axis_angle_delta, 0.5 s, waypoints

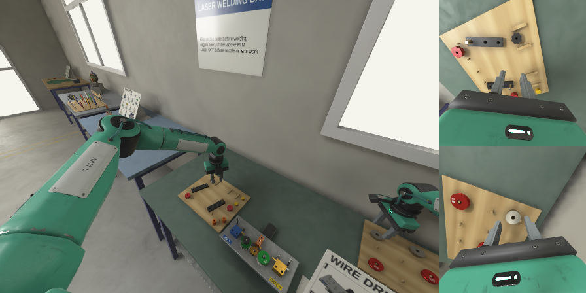R 650 -513 65, 0 1 -100, 100 5 0, 51. L 704 192 97, -1 -1 -100, 54 -84 0, 33. Base. Camera 143 22 690, 81 22 -55, 26 -96 0

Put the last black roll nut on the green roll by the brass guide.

right position: 0.0 0.0 0.0
left position: 5.9 4.3 -2.6; rotation: 0.00 0.00 1.00 10.9
base: 0.0 0.0 0.0
